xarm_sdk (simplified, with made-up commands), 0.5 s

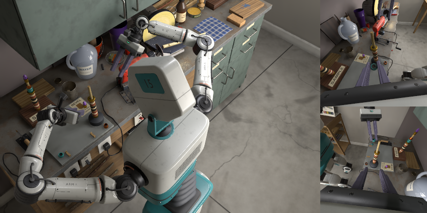R 489 -194 257, 5 66 -75, 100 -8 0, 44. L 488 64 202, 23 -67 -71, -94 -34 1, 25. Base. Camera -377 598 1436, 38 -50 -78, -78 -63 2
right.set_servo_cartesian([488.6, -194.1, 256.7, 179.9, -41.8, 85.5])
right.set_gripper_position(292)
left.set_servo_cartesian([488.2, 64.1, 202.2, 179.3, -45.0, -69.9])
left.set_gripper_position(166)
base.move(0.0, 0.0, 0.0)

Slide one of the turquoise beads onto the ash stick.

right.set_servo_cartesian([488.5, -194.3, 256.6, 179.9, -41.8, 85.5])
left.set_servo_cartesian([500.7, 7.8, 300.4, 179.4, -45.2, -70.0])
left.set_gripper_position(1)
